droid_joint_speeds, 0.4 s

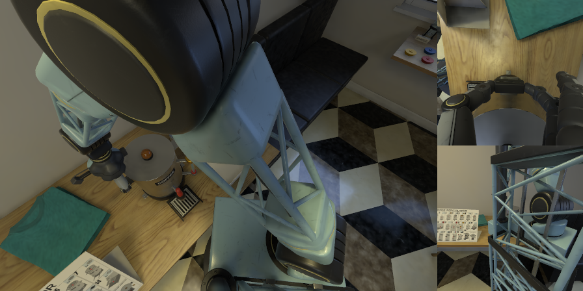R joints -73 28 -2 113 14 36 11, 224 595 245, -9 11 -99, 65 76 2, 53, tips 0 -41 176, 30 100 175, 0 36 177, -30 103 173. Torso joints 570. Base. Camera 7 208 925, 50 4 -86, 8 -100 0

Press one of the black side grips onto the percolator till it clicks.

[0.02, -0.14, -0.01, -0.01, -0.04, 0.14, 0.01, 0.75, 0.000, 0.000, 0.000, 0.000, 0.000, 0.000, 0.000, 0.000, 0.000, 0.000, 0.000, 0.000, 0.000, 0.000, 0.000, 0.000]
